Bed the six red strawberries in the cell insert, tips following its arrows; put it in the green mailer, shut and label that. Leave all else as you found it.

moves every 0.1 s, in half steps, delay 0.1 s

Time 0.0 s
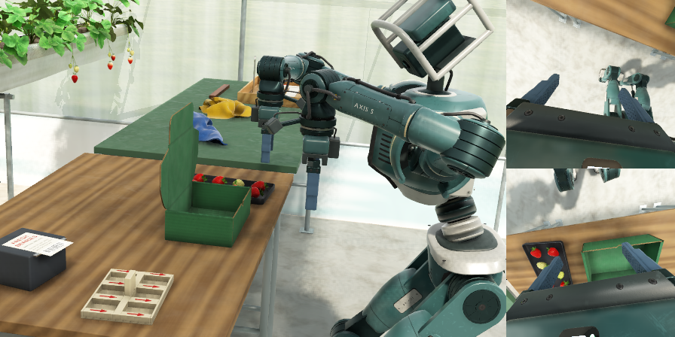C516 R515616683500600501490501400110e541571752 L532609576500600501509499600110e593568534

hold
B501501501
B503505505
B506510510
B509515515
B511519520
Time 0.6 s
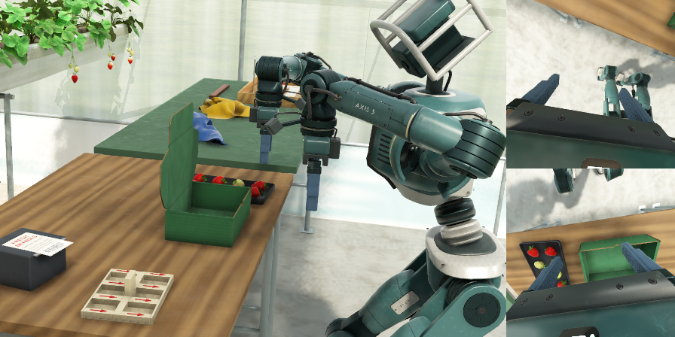C516 R513616680499600501492501400110e538571749 L532609574500600501508499600110e593568532

B514524525
B516528529
B518531532
B520534535
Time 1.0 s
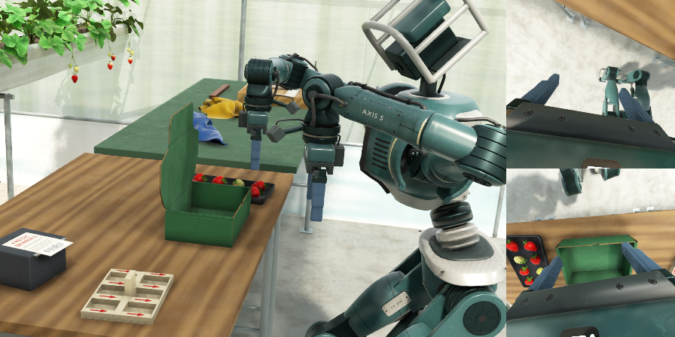C516 R506616663499600501499501400110e526571734 L532609559500600501501499600110e596568522

B521536537
B522538539
B522539540
B522539540
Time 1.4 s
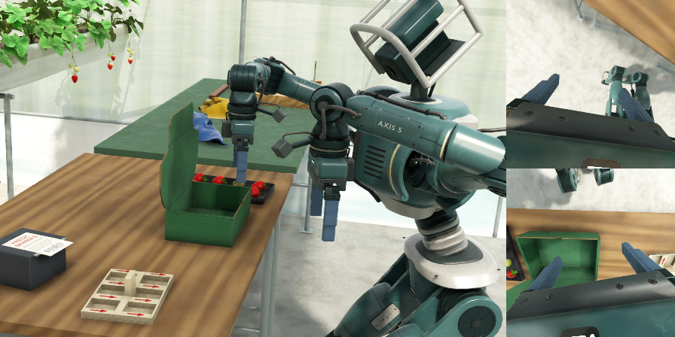C516 R497616637499600501510501400110e509571709 L534609536500600501490499599110e602568506

B521539539
B521538538
B520535537
B519533535
